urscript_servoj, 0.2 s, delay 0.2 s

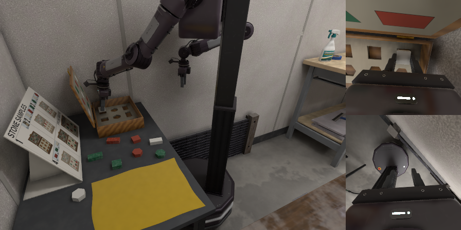R joints -55 12 -9 130 1 -74 14, 174 -198 916, 0 0 -100, 0 -100 0, 44. L joints 36 6 -37 43 -29 -63 98, 588 132 853, 17 14 -98, 66 -75 0, 37. Torso joints 930. Base. Camera -116 992 1393, 25 -83 -50, -96 -29 -1
servoj([-0.9562, 0.2073, -0.1530, 2.2614, 0.0199, -1.2844, 0.2378]) # right
rq_move(152) # right
servoj([0.6236, 0.0969, -0.6524, 0.7549, -0.5048, -1.1018, 1.7161]) # left
rq_move(169) # left
set_torso([0.930])
set_base([0.000, 0.000, 0.0000])

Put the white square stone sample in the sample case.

servoj([0.6388, 0.0806, -0.6711, 0.6925, -0.4719, -1.0606, 1.6950]) # left
rq_move(183) # left
